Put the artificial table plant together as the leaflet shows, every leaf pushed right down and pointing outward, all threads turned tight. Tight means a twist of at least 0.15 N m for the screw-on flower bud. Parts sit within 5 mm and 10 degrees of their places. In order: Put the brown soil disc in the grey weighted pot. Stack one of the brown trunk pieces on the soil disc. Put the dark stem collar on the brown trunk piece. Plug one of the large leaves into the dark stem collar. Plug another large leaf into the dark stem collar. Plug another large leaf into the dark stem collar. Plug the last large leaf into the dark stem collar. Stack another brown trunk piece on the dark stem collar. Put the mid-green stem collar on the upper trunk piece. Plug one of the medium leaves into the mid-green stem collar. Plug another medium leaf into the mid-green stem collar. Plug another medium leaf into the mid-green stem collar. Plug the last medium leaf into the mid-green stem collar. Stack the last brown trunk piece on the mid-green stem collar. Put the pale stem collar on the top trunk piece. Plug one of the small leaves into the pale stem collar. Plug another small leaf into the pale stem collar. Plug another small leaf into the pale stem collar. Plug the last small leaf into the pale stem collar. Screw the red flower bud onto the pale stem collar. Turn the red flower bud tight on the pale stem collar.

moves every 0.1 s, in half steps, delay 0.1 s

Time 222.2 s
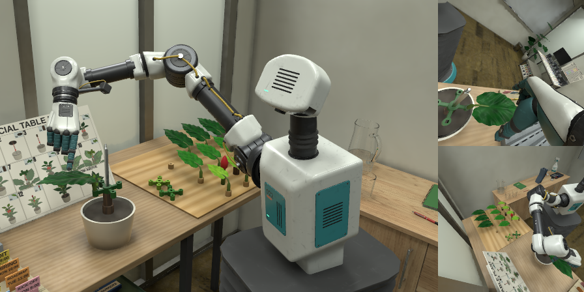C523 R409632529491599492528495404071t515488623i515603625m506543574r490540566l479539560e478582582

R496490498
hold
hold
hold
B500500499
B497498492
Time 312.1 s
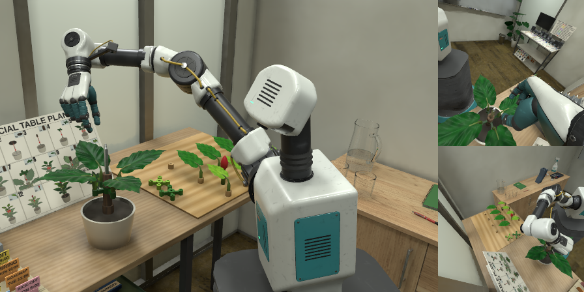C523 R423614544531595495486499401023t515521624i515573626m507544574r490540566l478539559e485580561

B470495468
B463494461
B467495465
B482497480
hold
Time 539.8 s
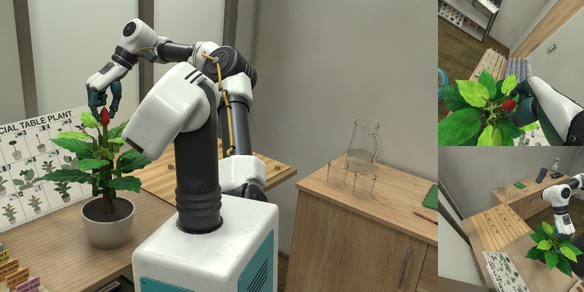C523 R431608544499600501419499441011t512529624i517566625m507545569r490541562l478540556e509566510

Rt503500499i498501500
Rt502497500i498504500
Rt501497500i499504500
Rt496498500i504502500
Rt489501500i511499500
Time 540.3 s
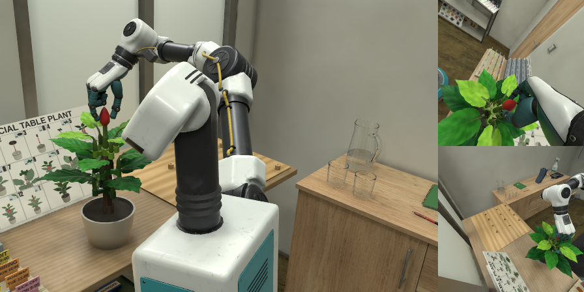C523 R431607544499600501419499441016t516527624i515570625m507545569r490541562l478540556e509566510

Rt484505500i514495500
Rt486507500i513493500
Rt494508499i505492499
Rt503510499i498491498
Rt508511499i494490498
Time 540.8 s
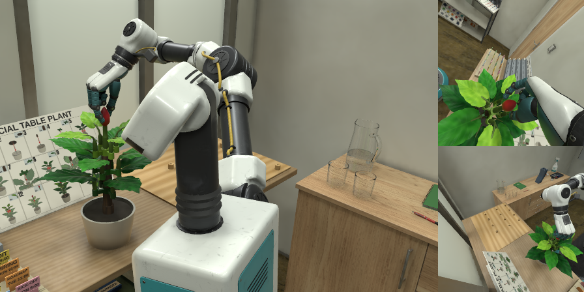C523 R431608544499600501419499441004t499534624i531562625m507545569r490541562l478540556e509566510

Rt509507500
Rt509506499i496494498
Rt509506499i495494498
Rt510506498i494494497
Rt511507498i494494497
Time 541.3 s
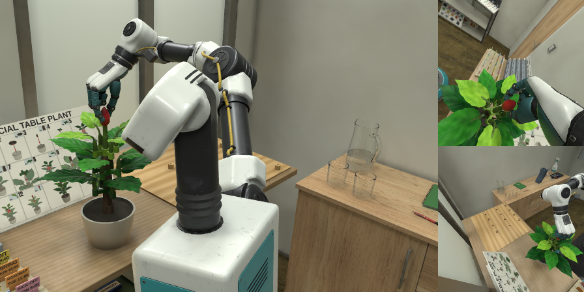C523 R431607544499600501419499441004t502534624i527561625m507545569r490541562l478540556e509566510

Rt512508498i494494497
Rt512509497i494493497
Rt511510497i494492497
Rt509511497
Rt505501500i497500500
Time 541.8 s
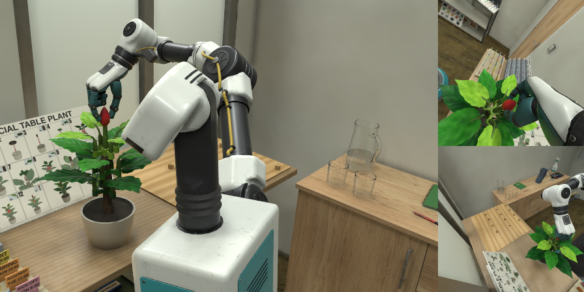C523 R431608544499600501419499441011t512530624i518566625m507545569r490541562l478540556e509566510

Rt503498499i499502500
Rt502496499i499504500
Rt498497500i501503500
Rt491499500i507500500
Rt485504500i513496500
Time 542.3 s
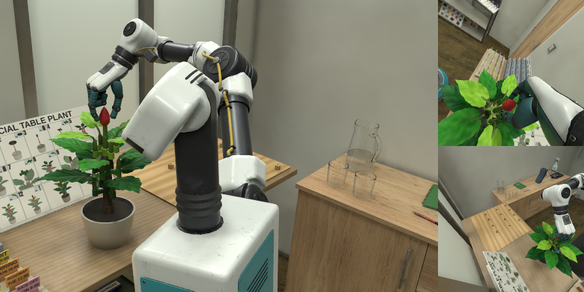C523 R431607544499600501419499441016t516526624i515570625m507545569r490541562l478540556e509566510

Rt485508500i515493500
Rt491508500i509492500
Rt500509500i501492499
Rt506510499i495490498
Rt508510499i494490497
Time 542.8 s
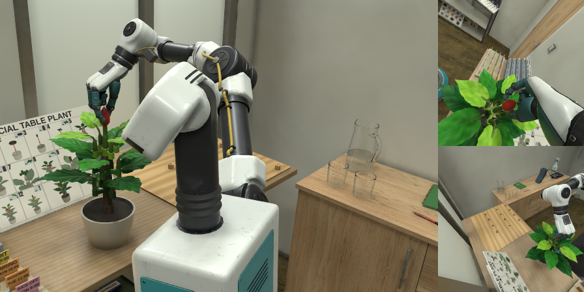C523 R431608544499600501419499441004t499534624i531561625m507545569r490541562l478540556e509566510

Rt509507499i495494498
Rt510506499
Rt510506499i495495498
Rt511506498i494494497
Rt512507498i494494497
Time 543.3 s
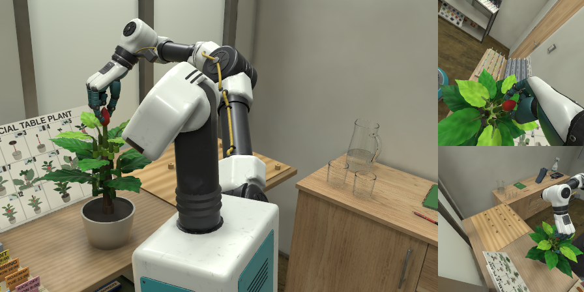C523 R431607544499600501419499441005t503533624i526562625m507545569r490541562l478540556e509566510

Rt512508497i494493497
Rt511510497i494492497
Rt510511497i495491497
hold
Rt503499499i498501500
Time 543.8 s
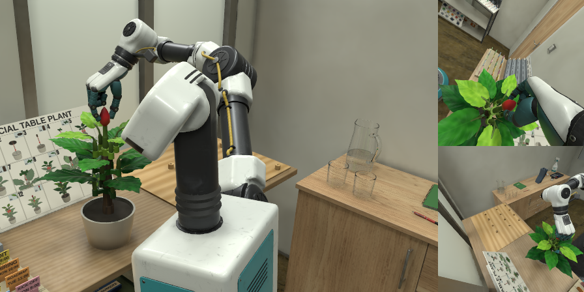C523 R431608544499600501419499441011t513529624i516566625m507545569r490541562l478540556e509566510

Rt502496499i499504500
Ri500504500
Rt495498500i505502500
Rt488502500i512498500
Rt484506500i515494500
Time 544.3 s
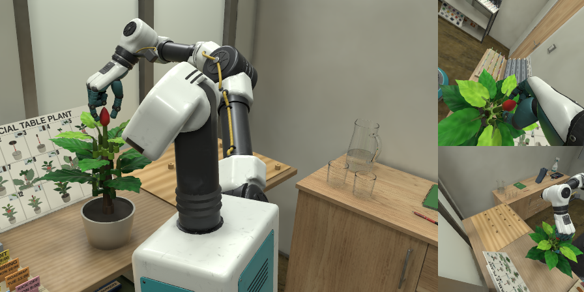C523 R431607544499600501419499441017t513526624i518570625m507545569r490541562l478540556e509566510

Rt488509500i511492499
Rt496509500i504492499
Rt504510500i497491499
Rt508510499i494490498
Rt509507499i495493498
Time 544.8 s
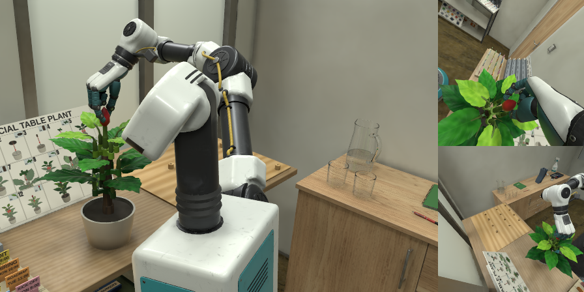C523 R431608544499600501419499441002t500535624i530560624m507545569r490541562l478540556e509566510

R501498494t509506499
Rt510506499i495494498
Rt510507499i494495498
Rt512507498i494495497
Rt513508497i494494497
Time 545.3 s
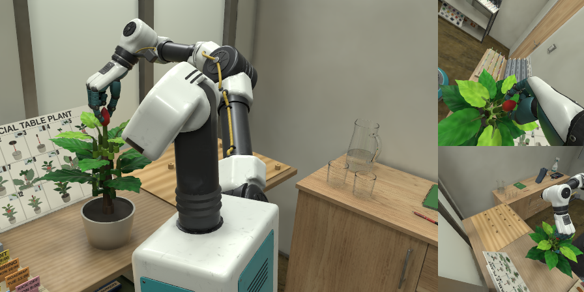C523 R431608544499600501419499441005t503533624i526561625m507545569r490541562l478540556e509566510

Rt513509497i494493497
Rt511510497i494492497
Rt509511497
Rt504501500i497500500
Rt503498499i499503500
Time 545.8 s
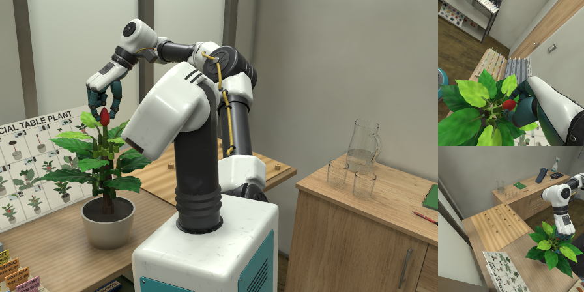C523 R431608544499600501419499441011t515529624i515566625m507545569r490541562l478540556e509566510

Rt502496499i500504500
Rt497497500i503503500
Rt490500500i509500500
Rt485505500i514495500
Rt485508500i513492500
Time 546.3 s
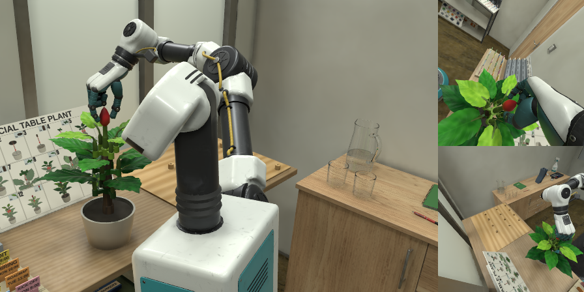C523 R431608544499600501419499441016t510526624i521570625m507545569r490541562l478540556e509566510

Rt492508500i507492500
Rt501509500i499492499
Rt508510499i495490498
Rt508510499i494491498
Rt509507499i496494498
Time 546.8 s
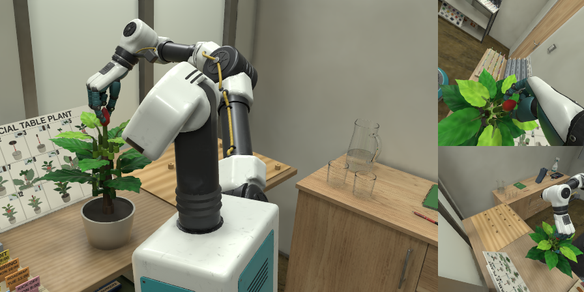C523 R431608544499600501419499441002t500535624i529559625m507545569r490541562l478540556e509566510

Rt509506499i495494497
Rt511506498i495495497
Rt511507498i494495497
Rt512507498i494494498
Rt512509498i494493498
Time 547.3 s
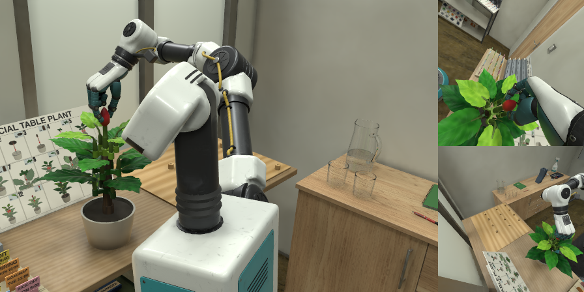C523 R431608544499600501419499441007t505531624i524563625m507545569r490541562l478540556e509566510

Rt511510497i494492497
Rt510511497
Ri498490497
Rt503499499i498502500
Rt502496499i499504500
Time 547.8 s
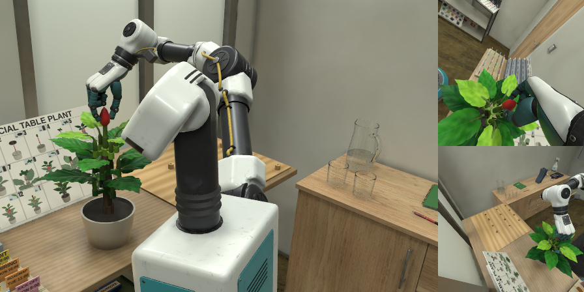C523 R431608544499600501419499441011t515529625i515566625m507545569r490541562l478540556e509566510

Rt500496500i500504500
Rt493499500i506501500
Rt486503500i512497500
Rt484507500i515493500
Rt489508500i510492500
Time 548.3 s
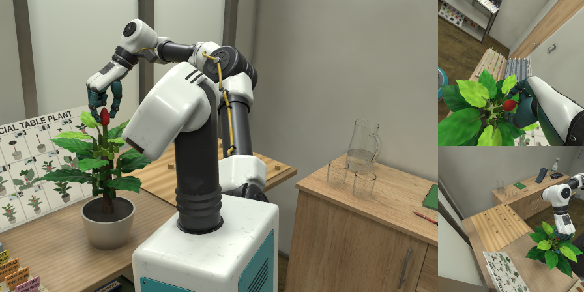C523 R431608544499600501419499441015t509526624i521569625m507545569r490541562l478540556e509566510

Rt498509500i502492499
Rt506510499i496491498
Rt509510498i494490497
Rt509506499i496494498
Rt509505500i496495498
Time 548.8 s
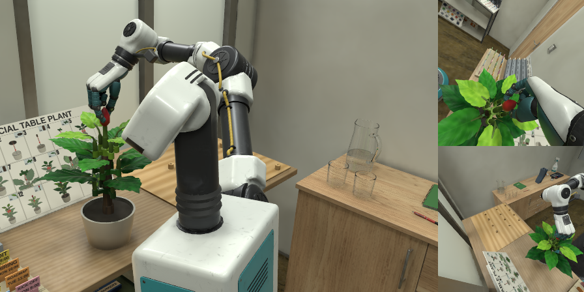C523 R431608544499600501419499441000t501536624i528559625m507545569r490541562l478540556e509566510

Rt509505499i495495498
Rt510506499i494495498
Rt511506498i494495498
Rt512507497i494494497
Rt512509497i494492497
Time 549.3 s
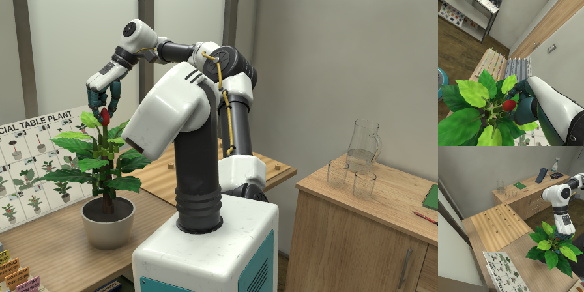C523 R431608544499600501419499441008t506531624i522564625m507545569r490541562l478540556e509566510

Rt510510497i495491497
Rt509511497
Rt504500500i498501500
Rt502497499i499504500
hold
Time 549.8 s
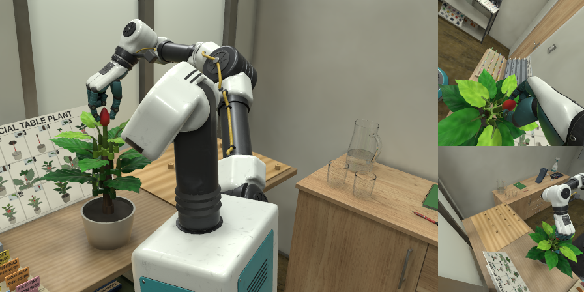C523 R431608544499600501419499441013t516528625i515567625m507545569r490541562l478540556e509566510

Rt496498500i504502500
Rt489501500i510499500
Rt485505500i515495500
Rt486507500i513493500
Rt494508500i506492499
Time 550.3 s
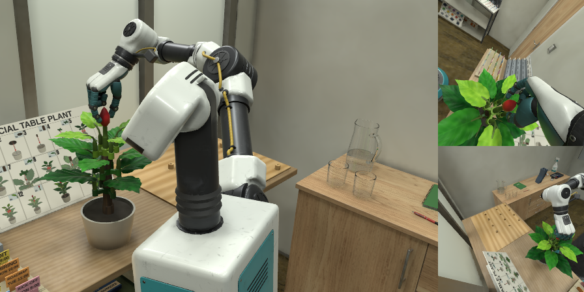C523 R431608544499600501419499441012t503529624i528567625m507545569r490541562l478540556e509566510

Rt502510499i498491498
Rt508511499i494490498
Rt510507500
hold
Rt509506499i495495498
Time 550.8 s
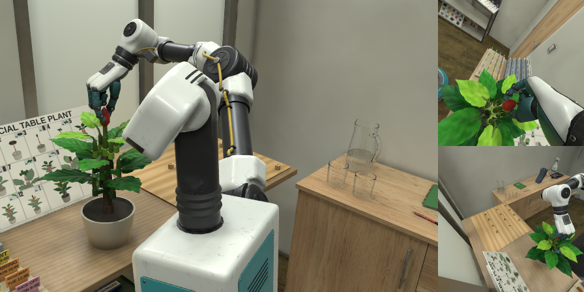C523 R431608544498600501419499441002t501535624i528559625m507545569r490541562l478540556e509566510

Rt510506498i494495497
Rt511507498i493495497
Rt512508497i494494497
Rt512509497i494493497
Rt511510497i495492498
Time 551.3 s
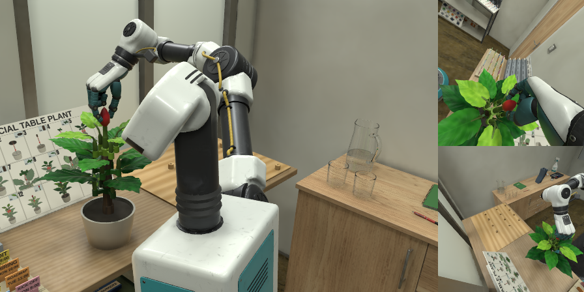C523 R431608544499600501419499441009t508530624i521564625m507545569r490541562l478540556e509566510

Rt509511497i496491498
Rt504501500i497500500
Rt503498500i499502500
Rt502496499i499504499
Rt499497499i502503499
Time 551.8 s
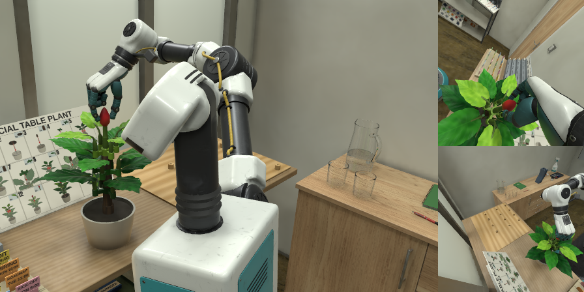C523 R431608544499600501419499441014t516528625i515568625m507545569r490541562l478540556e509566510

Rt491499500i507501500
Rt485504500i513496500
Rt484508500i514493500
Rt491509500i509492500
Rt500509499i501492499
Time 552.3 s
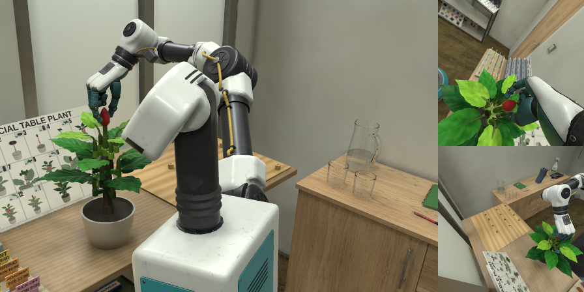C523 R431608544499600501419499441009t500530624i530565625m507545569r490541562l478540556e509566510

Rt507510499i496490498
Rt509510499i494490498
Rt509507500i495494499
Rt509506499
Rt510506499i495495498
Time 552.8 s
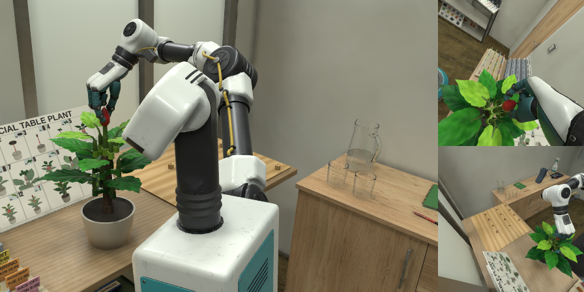C523 R431608544499600501419499441003t501534624i528559625m507545569r490541562l478540556e509566510

Rt511507498i494495497
Rt512508498i493495497
Rt512509497i493494497
Rt512510497i495492497
Rt510511497i496491497
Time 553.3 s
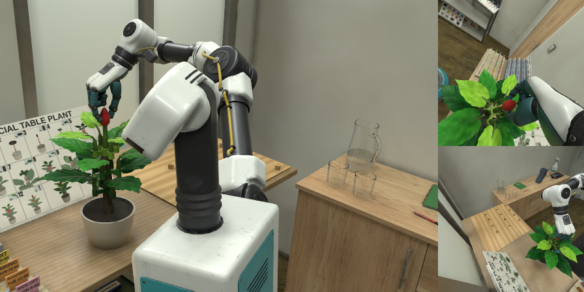C523 R431608544499600501419499441010t508530625i520565625m507545569r490541562l478540556e509566510

Rt508511497
Rt504499499i498501500
Rt502496499i499504500
hold
Rt494498500i505502500
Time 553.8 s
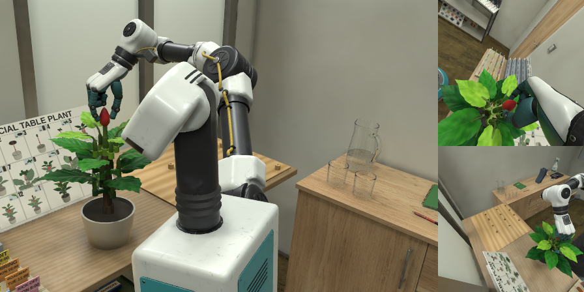C523 R431608544499600501419499441015t516527624i515569625m507545569r490541562l478540556e509566510

Rt488502500i512498500
Rt484506500i515494500
Rt488509500i511492499
Rt496509500i504492499
Rt504510500i497491499
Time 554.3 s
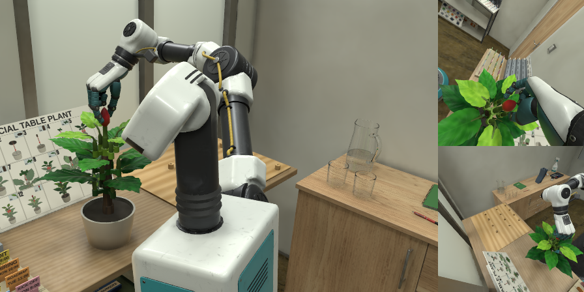C523 R431608544499600501419499441007t499532624i531563625m507545569r490541562l478540556e509566510

Rt508510499i494490498
Rt509507499i495493498
Rt509506499
Rt510506499i495495498
Rt510507499i494495498
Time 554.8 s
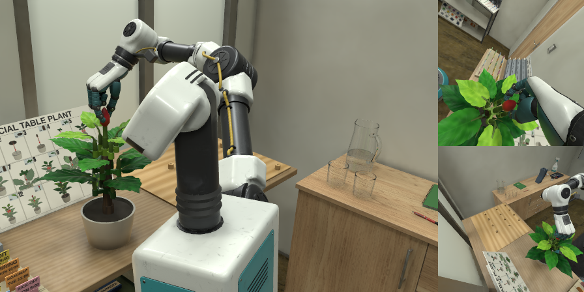C523 R431608544499600501419499441003t502534624i528560625m507545569r490541562l478540556e509566510

Rt511507498i493495497
Rt512508497i494494497
Rt512509497i494493497
Rt510510497i495491497
Rt509511497
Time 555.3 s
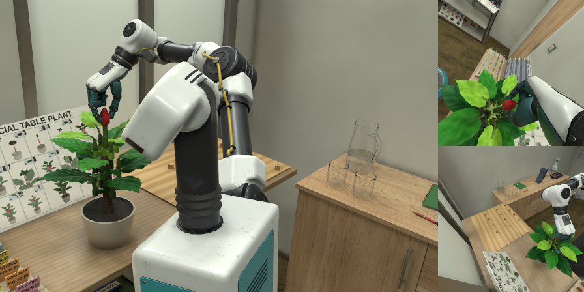C523 R431608544499600501419499441011t512529624i518565625m507545569r490541562l478540556e509566510

Rt504501499i498500500
R502496496t502498499i499503500
Rt501497500i499504500
Rt497497500i502503500
Rt490500500i509500500
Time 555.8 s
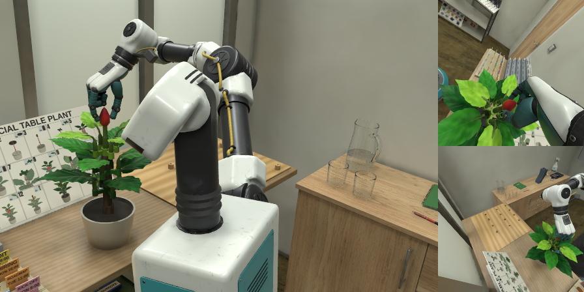C523 R431608544499600501419499441015t516527624i515569625m507545569r490541562l478540556e509566510

Rt485504500i514496500
Rt485508500i514493500
Rt492508500i507492500
Rt501510499i499491498
Rt508511499i495490498
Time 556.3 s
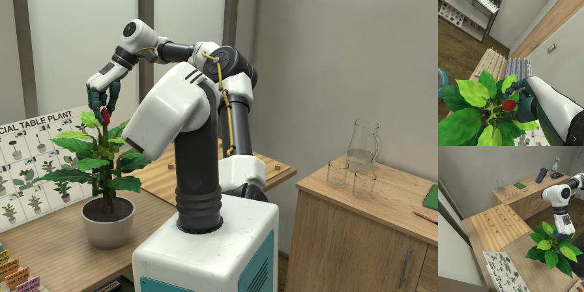C523 R431608544499600501419499441005t498533624i531562625m507545569r490541562l478540556e509566510

Rt509510499i495491498
Rt510506499i496494498
Ri496494498
Rt511506499i495495498
Rt511507498i494495497
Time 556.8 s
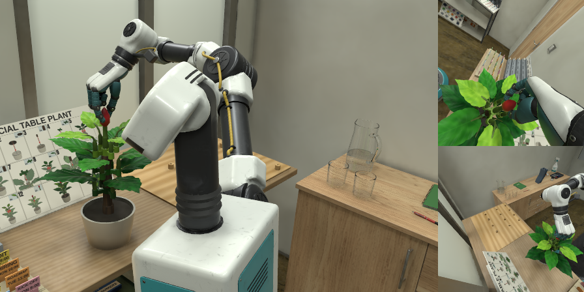C523 R431608544499600501419499441004t502534624i527560625m507545569r490541562l478540556e509566510

Rt512507498i493495497
Rt512508497i493494497
Rt512510497i494492497
Rt510511497i496491498
Rt508511497
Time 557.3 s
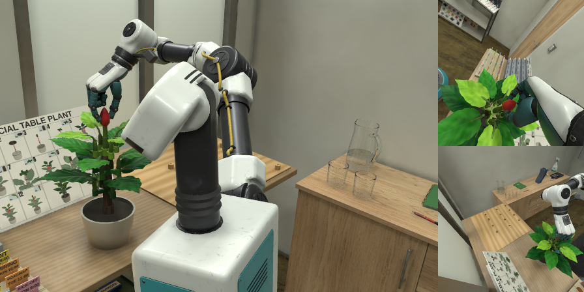C523 R431608544499600501419499441011t511529624i518565625m507545569r490541562l478540556e509566510

Rt504499500i498502500
Rt503496500i499504500
Rt500496499i500504499
Rt493498499i506501499
Rt486503500i512497500
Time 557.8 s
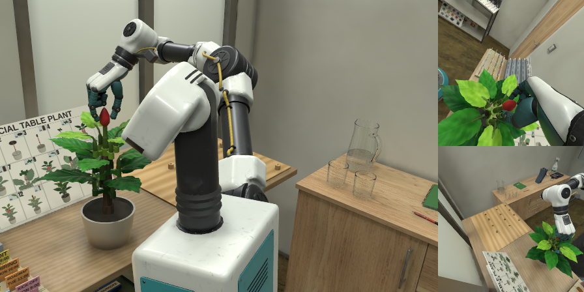C523 R431608544499600501419499441016t517526624i515570625m507545569r490541562l478540556e509566510

Rt484507500i515493500
Rt489509500i510492500
Rt498509500i503492499
Rt505510499i496491498
Rt509510499i494490498
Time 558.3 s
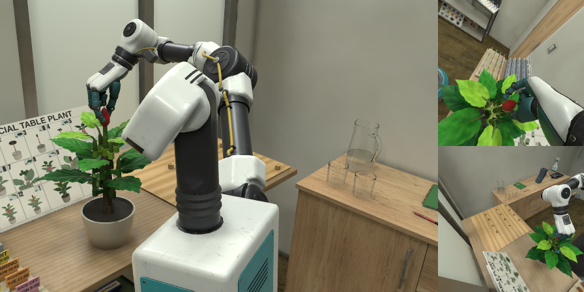C523 R431608544499600501419499441003t499534624i530560624m507545569r490541562l478540556e509566510

Rt509507500i495494499
Rt510506499
Ri495495498
Rt510506498i495495497
Rt511507498i494495497
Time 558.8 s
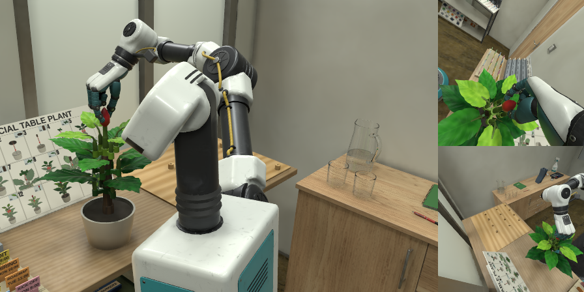C523 R431608544499600501419499441004t503534624i527560625m507545569r490541562l478540556e509566510

Rt512508497i494494497
Rt511509497i493493497
Rt510510497
Rt508511497i497490498
Rt503500499i498500500
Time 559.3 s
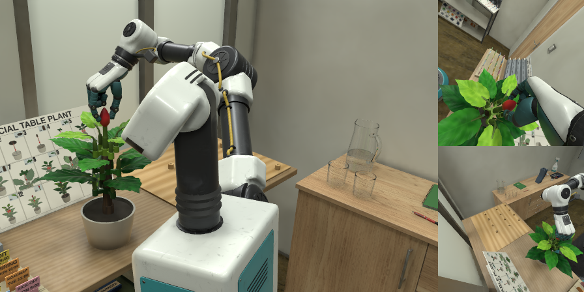C523 R431608544499600501419499441011t513529624i517566625m507545569r490541562l478540556e509566510

Rt502497499i499503500
Rt500496500i499504500
Rt496498500i504502500
Rt489501500i511499500
Rt485505500i515495500
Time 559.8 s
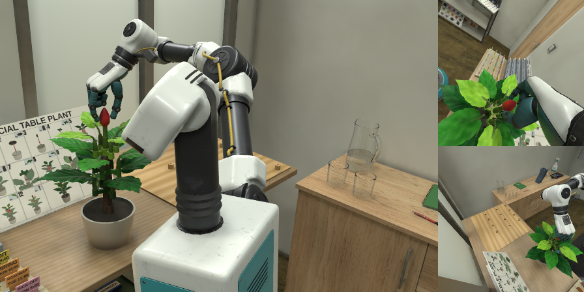C523 R431608544499600501419499441016t514526624i517570625m507545569r490541562l478540556e509566510

Rt486508500i513493500
Rt494508500i505492499
Rt502510499i498491498
Rt508510499i494490498
Rt510507499
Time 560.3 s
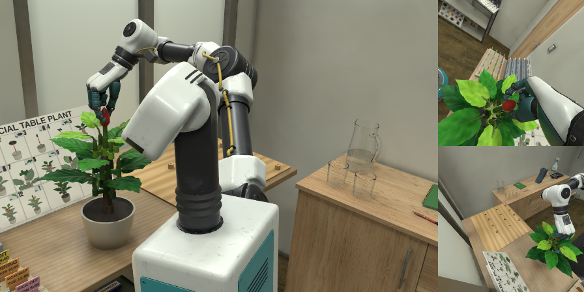C523 R431608544499600501419499441002t500535624i530559624m507545569r490541562l478540556e509566510

Ri496494498
Rt509506499i495495497
Rt510507499i494495498
Rt511507498i494495497
Rt512508498i494494498
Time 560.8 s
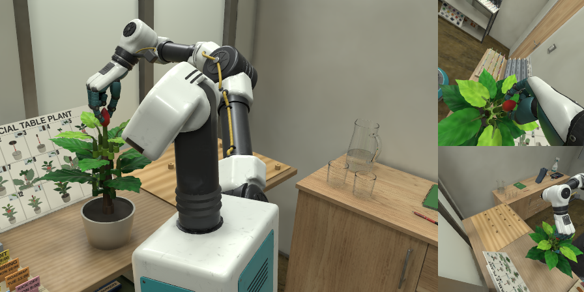C523 R431608544499600501419499441006t504532624i525562625m507545569r490541562l478540556e509566510

Rt512509497i494493497
Rt511510497i494492497
Rt509511497
Rt505501499i497500500
Rt503498499i499502500
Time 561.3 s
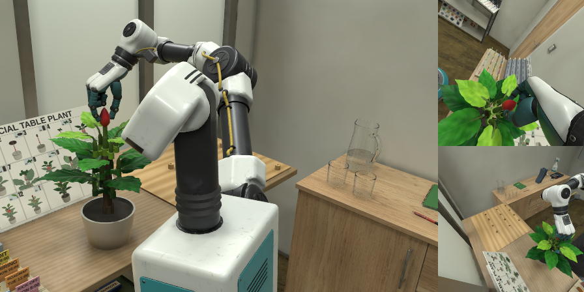C523 R431608544499600501419499441011t514529625i516566625m507545569r490541562l478540556e509566510

Rt502496499i499504500
Rt498497500i501503500
R501498497t491499500i507501500
Rt485504500i513496500
Rt485508500i515493500
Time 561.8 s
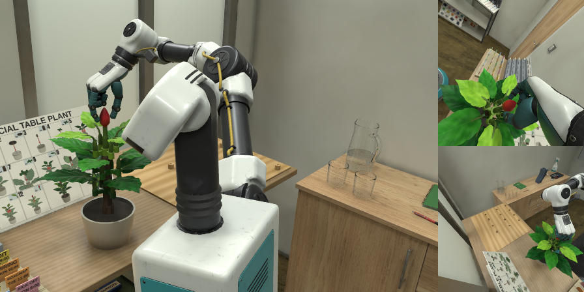C523 R431608544499600501419499441017t510526624i520570625m507545569r490541562l478540556e509566510

Rt491509500i509492499
Rt500509500i501492499
Rt506510499i495490498
Rt509510499i494490498
Rt509506499i496494498
